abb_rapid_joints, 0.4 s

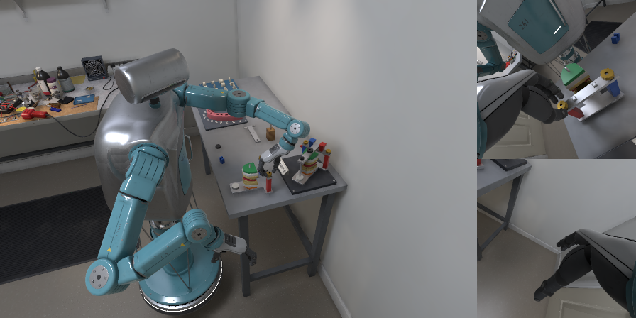R joints -26 47 44 144 58 -86 19, 318 -395 111, -9 0 -100, 100 0 -9, 96, tips 15 -12 123, 21 106 124, 4 106 125. L joints 93 -7 -89 39 118 -105 -117, 481 -12 124, 0 0 -100, 97 25 0, 22, tips 15 -29 124, 25 -65 126, 6 -66 125. Torso joints 270. Base. Camera 343 -911 963, 1 76 -65, 100 -5 -4
T_ROB_R: MoveAbsJ [-26.3,47.3,43.5,143.7,57.6,-86.0,18.5], vmax, fine, tool0;
T_ROB_R: g_MoveTo 96.0;
T_ROB_R: Set_thumb [15.0,-12.0,123.1];
T_ROB_R: Set_index [21.2,105.6,124.3];
T_ROB_R: Set_middle [4.0,106.3,125.3];
T_ROB_L: MoveAbsJ [93.2,-6.7,-89.4,38.7,118.1,-104.5,-116.6], vmax, fine, tool0;
T_ROB_L: g_MoveTo 21.6;
T_ROB_L: Set_thumb [14.7,-28.7,124.3];
T_ROB_L: Set_index [24.5,-64.9,125.6];
T_ROB_L: Set_middle [6.3,-65.6,125.0];
Set_torso [270.3];
Set_base [0.0,0.0,0.0];

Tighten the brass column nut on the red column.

T_ROB_R: MoveAbsJ [-26.3,47.3,43.7,143.8,57.7,-86.1,18.5], vmax, fine, tool0;
T_ROB_L: MoveAbsJ [93.2,9.7,-88.7,64.1,121.2,-81.2,-81.8], vmax, fine, tool0;
T_ROB_L: g_MoveTo 27.6;
T_ROB_L: Set_thumb [14.7,-25.7,124.3];
T_ROB_L: Set_index [24.4,-68.3,125.7];
T_ROB_L: Set_middle [6.3,-67.1,125.0];
Set_base [-0.1,-0.1,0.0];
